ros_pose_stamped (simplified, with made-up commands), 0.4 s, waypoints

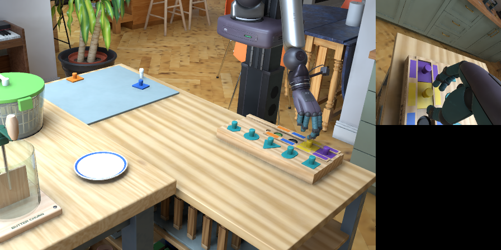R 387 541 87, 0 0 -100, 46 89 0, 35, tips 15 22 124, 24 72 125, 7 72 125, -10 41 66, -21 39 59. Base. Camera 1577 1157 751, -64 -62 -46, -71 70 4
pose: {position: {x: 0.3874, y: 0.5409, z: 0.0872}, orientation: {x: -0.235, y: -0.972, z: -0.002, w: 0.002}}
gripper: {position: 0.0355}
thumb: {thumb_x: 0.0153, thumb_y: 0.0216, thumb_z: 0.1243}
index: {index_x: 0.0235, index_y: 0.0721, index_z: 0.1253}
middle: {middle_x: 0.0066, middle_y: 0.0721, middle_z: 0.1249}
ring: {ring_x: -0.0098, ring_y: 0.0406, ring_z: 0.0660}
little: {little_x: -0.0210, little_y: 0.0391, little_z: 0.0591}
base: {forward: 0.0000, left: 0.0000, turn_left: 0.000}

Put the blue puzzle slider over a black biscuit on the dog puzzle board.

pose: {position: {x: 0.4036, y: 0.3662, z: 0.0953}, orientation: {x: -0.380, y: -0.925, z: -0.003, w: 0.001}}
thumb: {thumb_x: 0.0151, thumb_y: 0.0217, thumb_z: 0.1243}
index: {index_x: 0.0238, index_y: 0.0721, index_z: 0.1253}
middle: {middle_x: 0.0066, middle_y: 0.0724, middle_z: 0.1249}
ring: {ring_x: -0.0099, ring_y: 0.0407, ring_z: 0.0655}
little: {little_x: -0.0207, little_y: 0.0391, little_z: 0.0591}
base: {forward: 0.0001, left: -0.0002, turn_left: 0.000}
